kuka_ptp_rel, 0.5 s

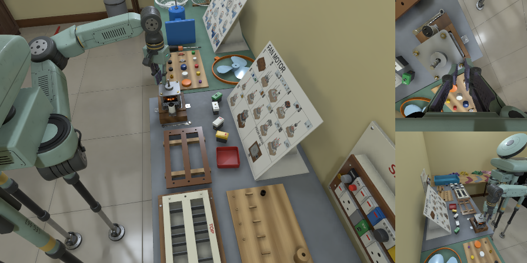R joints -106 109 78 100 69 98 123, 516 384 130, 0 0 -100, -86 50 0, 14. Torso joints 552. Base. Camera 571 -477 770, 6 66 -75, 99 -14 -4

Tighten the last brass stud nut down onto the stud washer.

PTP_REL {A1 -1.40, A2 1.49, A3 0.96, A4 0.88, A5 -1.37, A6 -1.62, A7 -59.21}
SET_torso({t1 0.9})
